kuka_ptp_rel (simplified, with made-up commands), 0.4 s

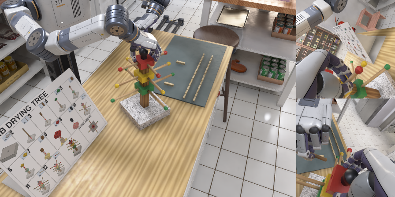R joints 90 13 -54 50 92 -90 -28, 661 -37 298, -13 5 -99, 37 93 0, 54, tips 16 11 124, 21 80 125, 4 82 125, -12 84 122, -27 77 109. L joints 80 35 -61 90 108 -65 -57, 578 32 267, 31 -30 -90, 22 95 -24, 4, tips 15 -37 124, 24 -56 125, 6 -56 125, -10 -42 56, -22 -42 51. Torso joints 696. Base. Camera 1229 -622 882, -48 52 -70, 73 68 1

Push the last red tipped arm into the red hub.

R: PTP_REL {A1 0.04, A2 -0.10, A3 -0.03, A4 -0.09, A5 -0.03, A6 0.01, A7 0.01}
R: GRIP(39.9)
R: SET_thumb({thumb_x -0.1, thumb_y 1.0, thumb_z -0.5})
R: SET_ring({ring_x 0.0, ring_y -1.3, ring_z -0.5})
L: PTP_REL {A1 2.04, A2 -5.45, A3 -0.31, A4 -3.98, A5 0.14, A6 -0.24, A7 -0.35}
L: GRIP(0.0)
